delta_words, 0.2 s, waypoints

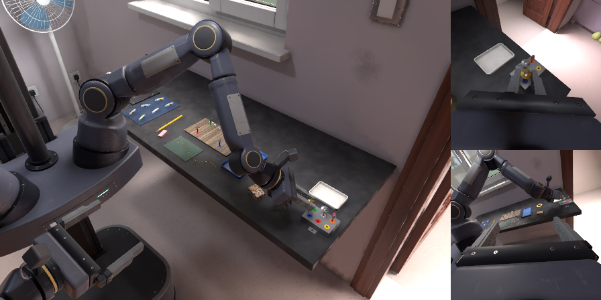R -209 491 376, 58 15 80, 75 27 -60, 110. L 222 673 598, 79 61 -7, -6 -3 -100, 21. Camera 1509, -1 63 77, 100 1 0

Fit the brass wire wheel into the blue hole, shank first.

R right 0 tipaway 0 L right 1 down 6 near 3 tipaway 1 cw 2 tipright 3 close 9
